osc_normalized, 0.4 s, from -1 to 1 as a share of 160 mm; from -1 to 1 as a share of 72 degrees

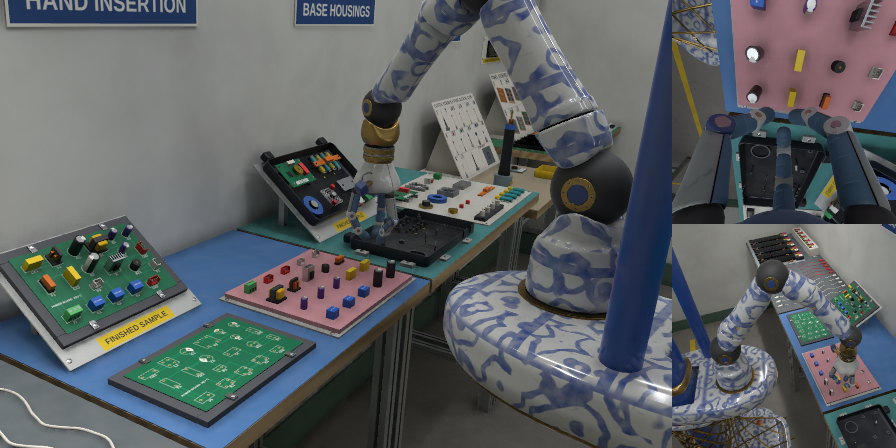R 490 -78 77, 0 -1 -100, 98 -21 0, 18, tips 0 -21 146, 13 7 146, -13 7 146. Base. Camera -248 958 510, 60 -74 -31, -77 -64 5

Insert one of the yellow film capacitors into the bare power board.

[0.060, 0.003, -0.135, 0.000, -0.002, -0.099, 0.76, 0.000, -0.001, 0.017, 0.058, 0.032, 0.030, -0.055, 0.032, 0.026, 0.000, 0.000, 0.000]
